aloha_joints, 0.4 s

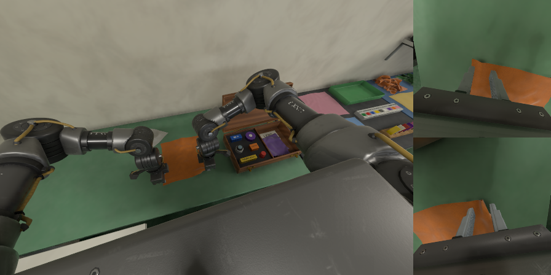R joints 78 13 -115 110 -68 -20 101, 385 -109 46, 0 -1 -100, -100 8 0, 32. L joints 76 15 -111 110 -72 -21 90, 390 117 46, 0 1 -100, 100 -6 0, 32. Torso joints 824. Base. Camera 119 -21 708, 54 -17 -83, -29 -96 0
[1.327, 0.269, -1.936, 1.920, -1.248, -0.369, 1.573, 0.29, 1.366, 0.227, -2.000, 1.927, -1.194, -0.351, 1.756, 0.29, 0.824, 0.000, 0.000, 0.000]

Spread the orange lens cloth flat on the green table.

[1.279, 0.275, -1.949, 1.865, -1.205, -0.399, 1.506, 0.29, 1.318, 0.225, -2.022, 1.876, -1.153, -0.387, 1.645, 0.29, 0.824, 0.000, 0.000, 0.000]
